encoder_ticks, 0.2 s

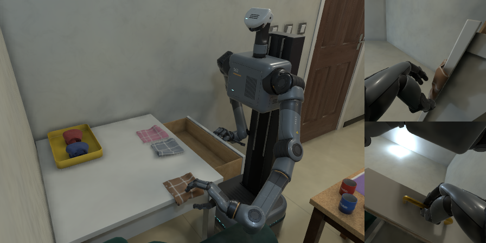R joints -38 33 -62 99 26 81 -36, 212 -79 695, 94 27 -18, 19 -1 98, 0, tips 17 44 122, 24 54 124, 6 48 123, -13 48 120. L joints 23 35 -6 41 -39 82 45, 626 315 790, 63 -64 -44, 0 57 -82, 52, tips 17 -13 124, 27 -81 125, 6 -81 125, -16 -81 121. Torso joints 551. Base. Camera 1042 924 1477, -46 -76 -46, -86 51 0
1617,2428,1347,3176,2341,2966,1634,0,17,44,122,24,54,124,6,48,123,-13,48,120,2308,2442,1983,2510,1602,2977,2565,52,17,-13,124,27,-81,125,6,-81,125,-16,-81,121,551,0,0,2048

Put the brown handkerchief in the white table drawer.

1615,2430,1346,3178,2338,2968,1633,0,21,70,108,23,38,116,6,41,120,-13,46,119,2288,2412,1988,2538,1607,2949,2549,52,17,-12,124,27,-81,125,6,-81,125,-15,-81,121,551,0,0,2048
